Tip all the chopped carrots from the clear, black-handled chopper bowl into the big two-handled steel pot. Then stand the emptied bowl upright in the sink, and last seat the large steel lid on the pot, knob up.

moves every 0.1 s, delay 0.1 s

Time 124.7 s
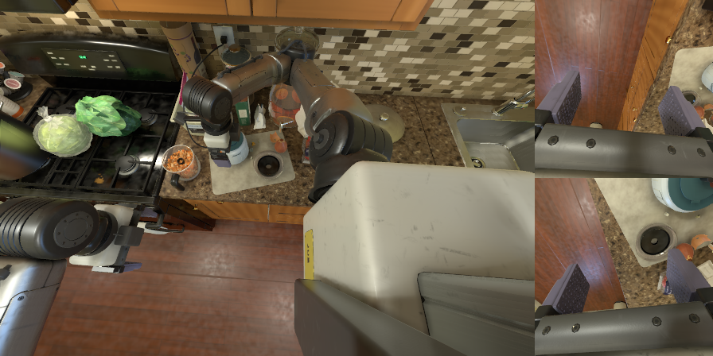C567 R470619321500600500507500600094e520596382 L430609259500600500507500600094e431571177 E414567

hold
E510495
E535481
E568464
E594450
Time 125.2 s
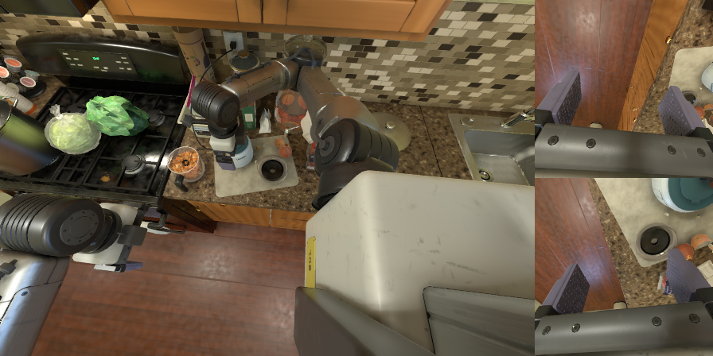C564 R476620323500600500515500599094e531596379 L431610263500600500514500599094e426572182 E418565

E603445
E591452
E562467
hold
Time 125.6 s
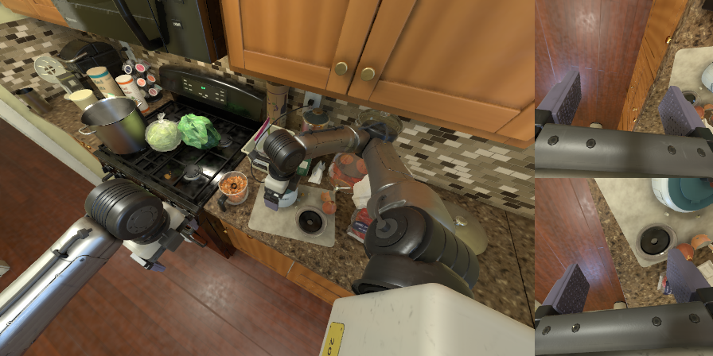C552 R512623322500600500552500585094e585600353 L448613285500600500552500585094e411575212 E441553

hold
hold
hold
hold
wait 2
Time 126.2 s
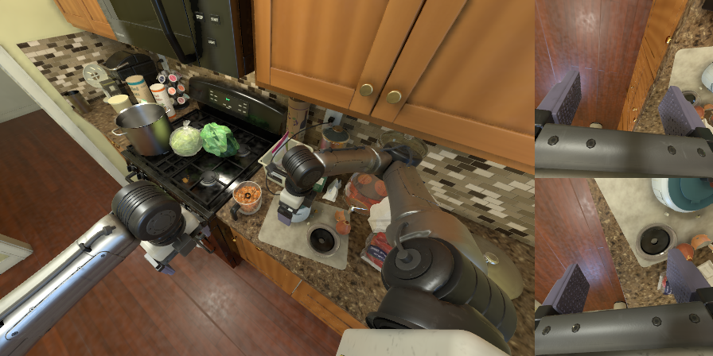C550 R519624321500600500559500581094e594600345 L452614288500600500558500581094e410576218 E446550

B499500506
B497500517
B494500531
B492500544
B489500555
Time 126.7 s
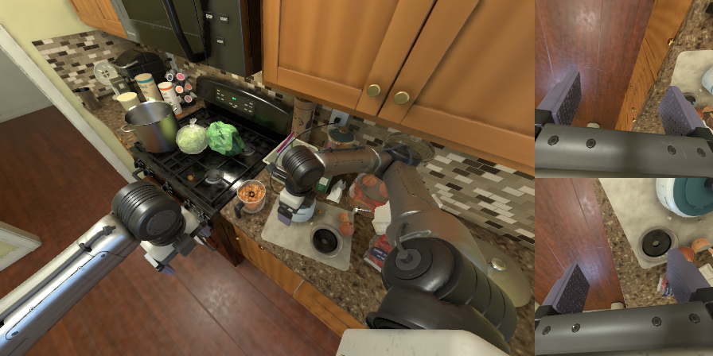C550 R519624321500600500559500581094e591600346 L452614288500600500558500581094e410576216 E446550

B487501564
B486502571
B486502575
B486503577
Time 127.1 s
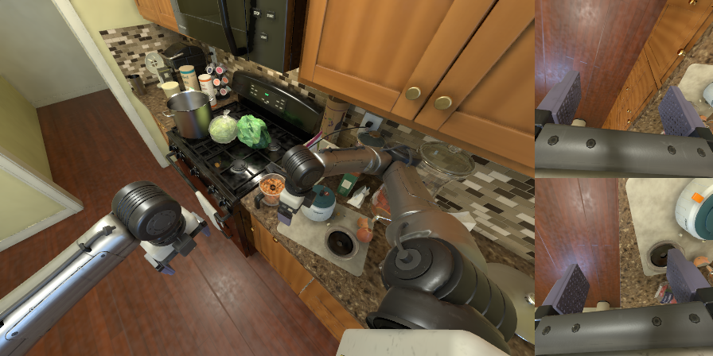C550 R519624321500600500558500581094e593601345 L452614288500600500558500581094e410576218 E446550

B486505577
B486505574
B487505569
B489505561
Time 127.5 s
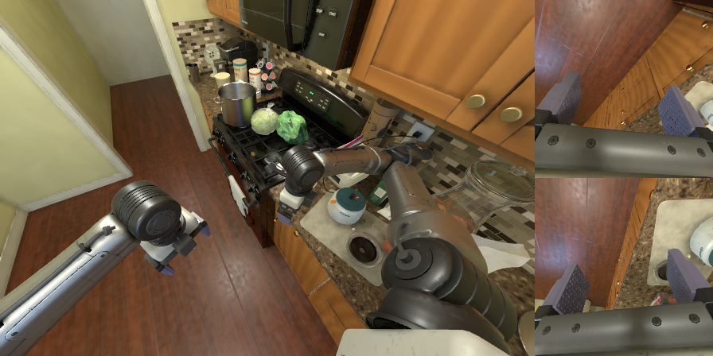C550 R519624320500600500558500581094e594601345 L452614288500600500558500581094e410576218 E446550

B492505551
B494504539
B496502527
B498501513
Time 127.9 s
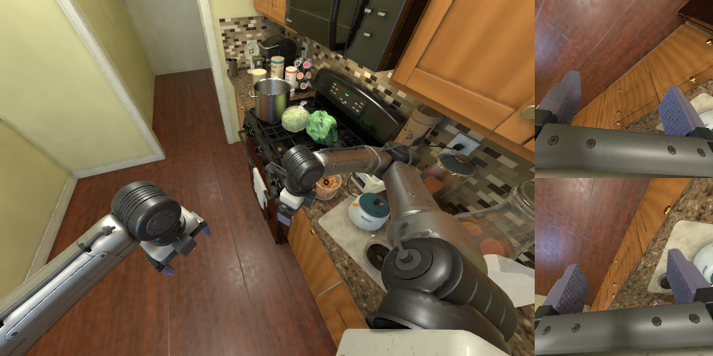C550 R519624321500600500559500581094e594601345 L452614288500600500558500581094e410576218 E446550

hold
hold
hold
hold
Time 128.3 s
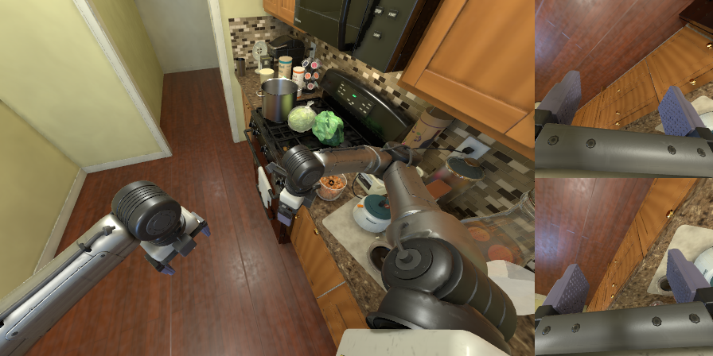C550 R519624321500600500559500581094e594601345 L452614288500600500558500581094e410576218 E446550

hold
R502503506499497499462e506490500
R505506513498494497500e511481500
R508510522498490494500e512480500
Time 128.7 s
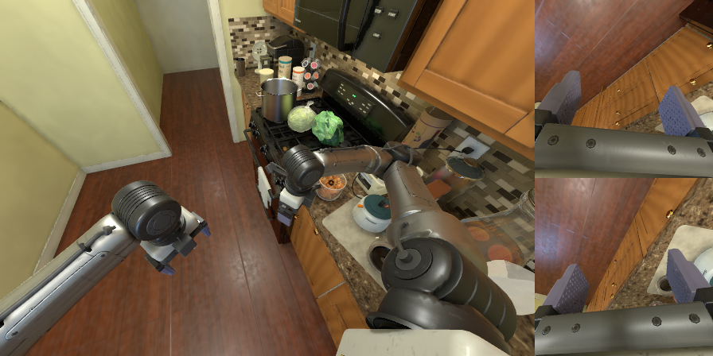C550 R519625321500600499557500582094e594599345 L452614288500600500558500581094e410576218 E446550

R510512527497487493500e510486498
R511514531496485493500e508489498
R512515532496484492500
R512515533497484492500
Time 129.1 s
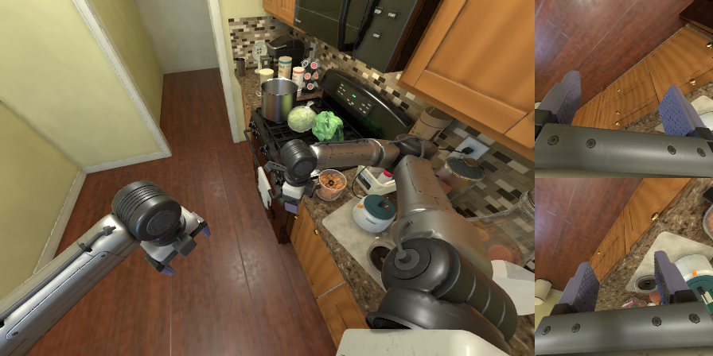C550 R523630332510599496542500591063e599592345 L452614288500600500558500581094e410576218 E446550

R511514533498484492500
R511515534499484491500
R511515534499484491500
R511515533499484491500
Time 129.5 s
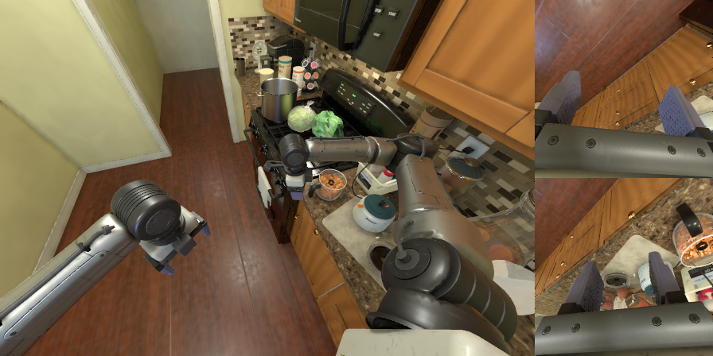C550 R528635346523597496520500598056e599593345 L452614288500600500558500581094e410575218 E446550

R512514534500484491500
R512515534501484491500
R512517534501484491500
R515524532502485491500
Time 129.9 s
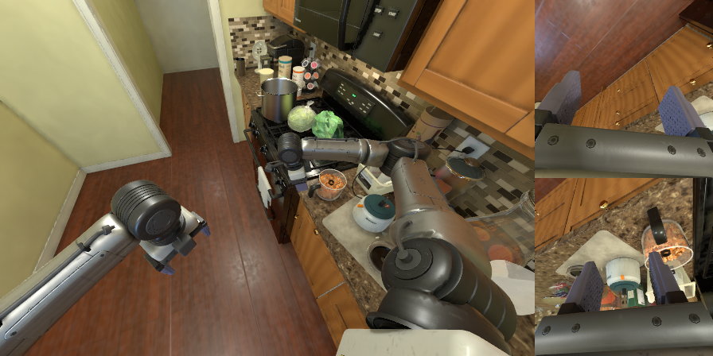C550 R533642361536593501496500600056e597596345 L452614288500600500558500581094e410575218 E446550

R519531528502486492500
R522536521502488494500
R521536514501491495500
R517530508501494497500
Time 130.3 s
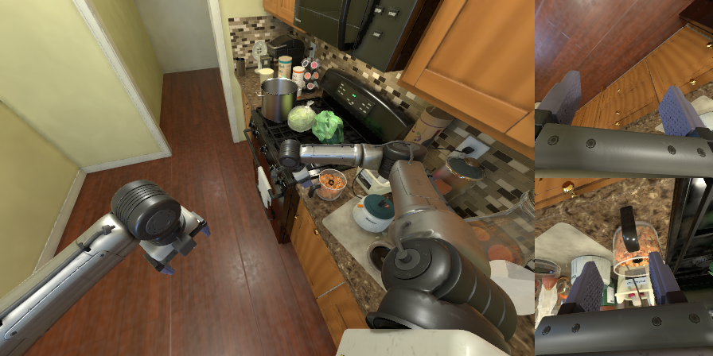C550 R541654372546588511477500597056e597598344 L452614288500600500558500581094e410575218 E446550

R511521504501496498500
R505510502
hold
R500500500
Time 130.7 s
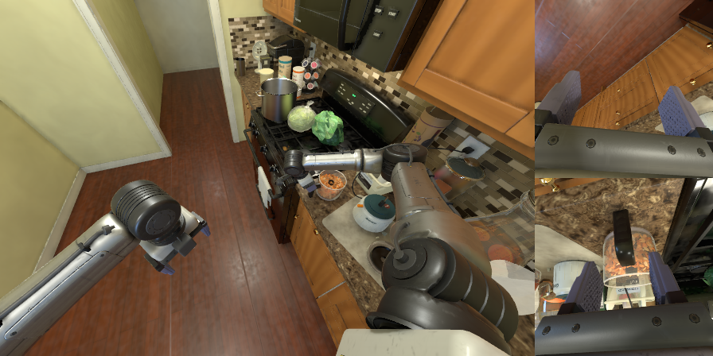C550 R546663375548586514470500596056e598599344 L452614288500600500558500581094e410575218 E446550

hold
R501501500
R504507501
R508515503
R513524505
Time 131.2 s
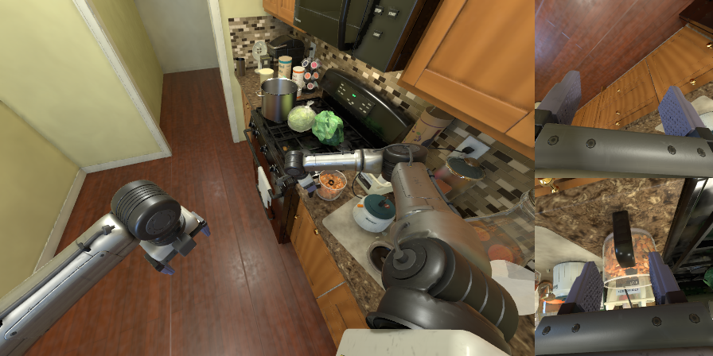C550 R547665375548587515471500596056e598599343 L452614288500600500558500581094e410575218 E446550

R516530505
R515528505
R512522504
R508515503
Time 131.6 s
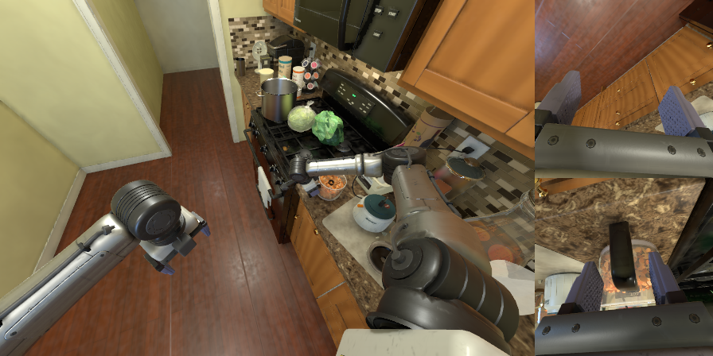C550 R553676377548586514471500596056e599601342 L452614288500600500558500581094e410575218 E446550

R505510501
R503505500
hold
R500500501
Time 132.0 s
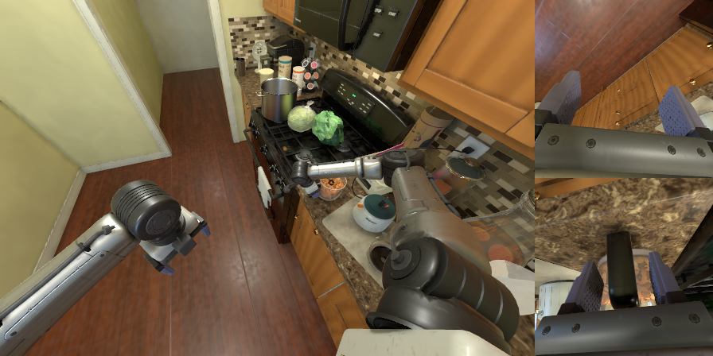C550 R555680378548587514471500596056e600603342 L452614288500600500558500581094e410575218 E446550

hold
R499500500500500500460
R500500500500500500460
R500500500500500500460
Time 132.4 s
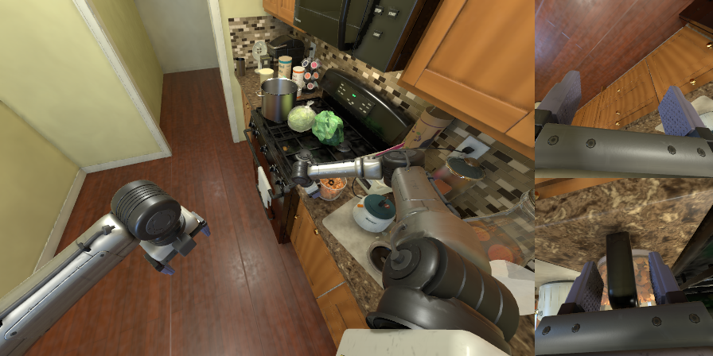C550 R555681378548587515471500596056e600603342 L452614288500600500558500581094e410575218 E446550

hold
R500499500500500500460
R500500500500500500460
R500500500
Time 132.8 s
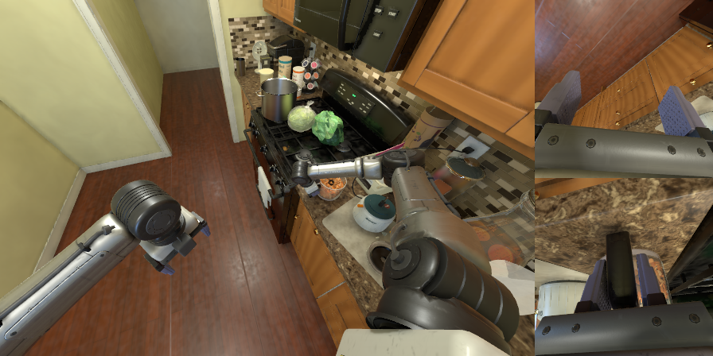C550 R555680378548587515471500596026e600603342 L452614288500600500558500581094e410575218 E446550

hold
R500499500
R500492500
R500482500
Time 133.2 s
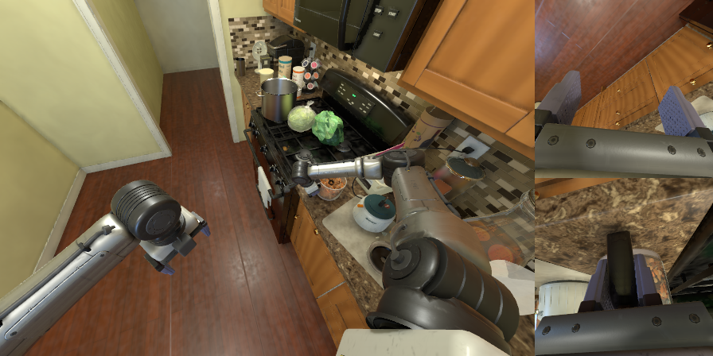C550 R555680378548587515471500596026e600603342 L452614288500600500558500581094e410575218 E446550

R500468502
R499456504501499499500
R498450509501497499500
R496449515500496499500
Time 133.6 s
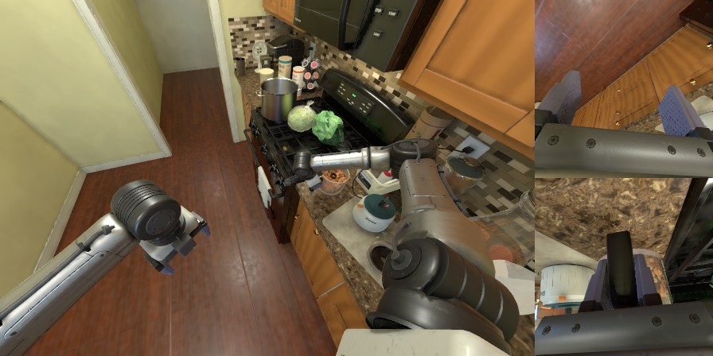C550 R555666378547587515470500595026e602595343 L452614288500600500558500581094e410575218 E446550

R493453525500493499500
R489458534500489499500
R488464541500487499500
R487467544501487499500
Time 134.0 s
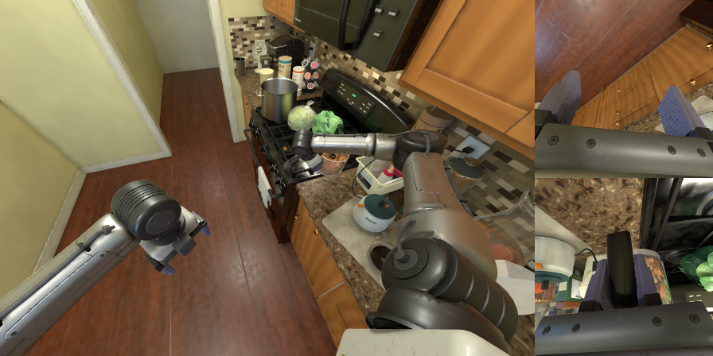C550 R552647390545587520458501591026e602588344 L452614288500600500558500581094e410575218 E446550

R486469545501487499500
R485470545501486499500
R485470545501486499500
R485469545502486499500
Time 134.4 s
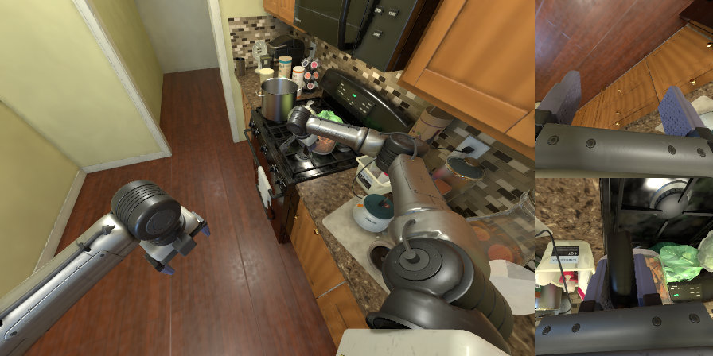C550 R545633411539587529439501579026e592595348 L452614288500600500558500581094e410575218 E446550

R485469546502486499500
R485469545501486499500
R485470544501487499500
R486472540502488499500
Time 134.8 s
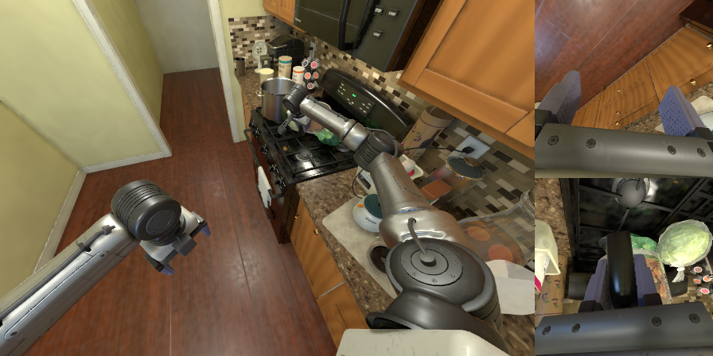C550 R540622427533587535426501567026e581596351 L452614288500600500558500581094e410575218 E446550

R489478532502490499500
R493484522502493499500
R496492512
R498497504
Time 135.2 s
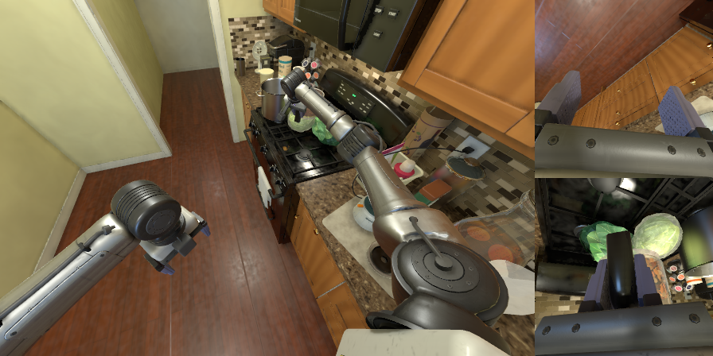C550 R536614439528587540418501557026e568592354 L452614288500600500558500581094e410575218 E446550

hold
hold
hold
R500498501502500499500
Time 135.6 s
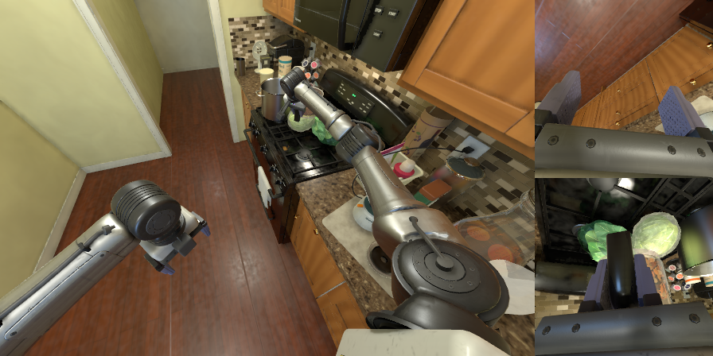C550 R536614439529587540418501557026e567592354 L452614288500600500558500581094e410575218 E446550

B502499500
B507495500
B514490500
B522484500
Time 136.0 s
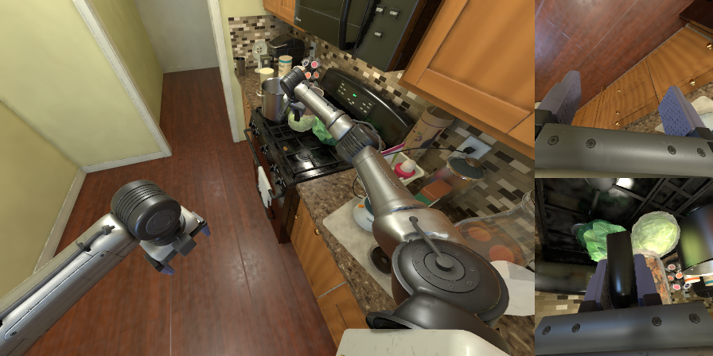C550 R536615439529587541418501557026e567592354 L452614288500600500558500581094e410575218 E446550

B529479500
B535474500
B541470499
B546467499
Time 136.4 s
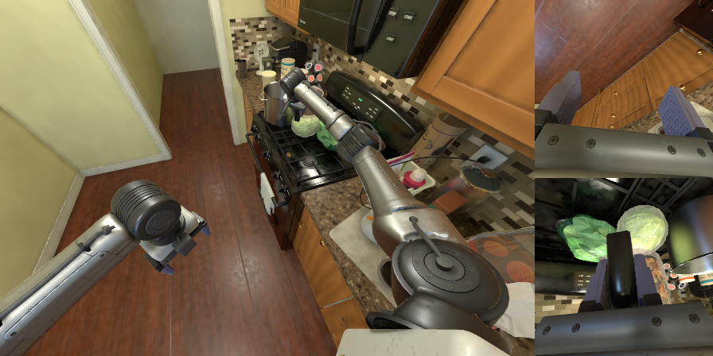C550 R536614439529587541418501557026e567592354 L452614288500600500558500581094e410575218 E446550

B551464500
B554461500
B556459500
B558458500
